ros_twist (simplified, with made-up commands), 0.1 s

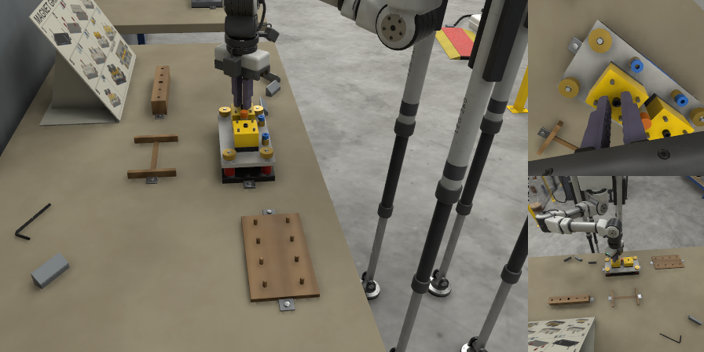R 617 89 110, 0 0 -100, -77 64 0, 13. Base. Camera 688 1062 608, -10 -81 -58, -99 11 2

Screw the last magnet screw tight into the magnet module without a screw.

twist: {linear: {x: -0.001, y: -0.001, z: 0.000}, angular: {x: 0.06, y: -0.06, z: 2.01}}
gripper: {position: 0.013}
cmd_vel: {linear: {x: 0.000, y: 0.000}, angular: {z: 0.00}}
